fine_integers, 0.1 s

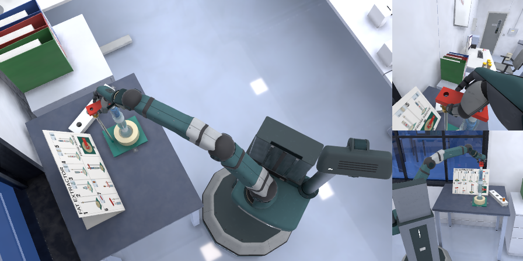R 134 -718 432, 47 -32 -82, -56 -83 0, 21, tips 15 22 124, 15 71 125, 7 45 62. Base. Camera 487 -43 1959, -28 -18 -94, -50 87 -1
13403,-71847,43198,27165,-8392,8552,2083,1489,2249,12438,1483,7130,12532,664,4535,6238,0,0,0

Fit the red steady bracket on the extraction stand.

13402,-71858,42686,27164,-8377,8566,550,1696,4455,11832,1787,4934,11934,662,4537,6229,-2,0,0
